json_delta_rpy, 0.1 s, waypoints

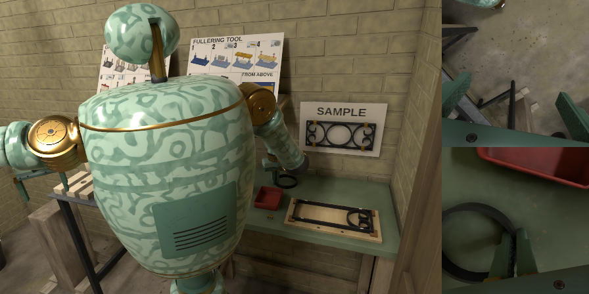R 347 -507 13, -1 0 -100, 28 96 0, 5. L 335 387 260, 0 0 -100, 0 100 0, 110. Base. Camera -638 107 741, 85 -31 -42, -38 -92 -9

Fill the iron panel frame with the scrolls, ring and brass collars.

{"right": {"position": {"x": -3.2, "y": -0.8, "z": 19.6}, "rotation": {"roll": -0.7, "pitch": -0.1, "yaw": -0.1}, "grip": 0.00}, "left": {"position": {"x": 0.1, "y": 0.2, "z": -0.1}}, "base": {"forward": 0.2, "left": 0.1, "turn_left": 0.1}}
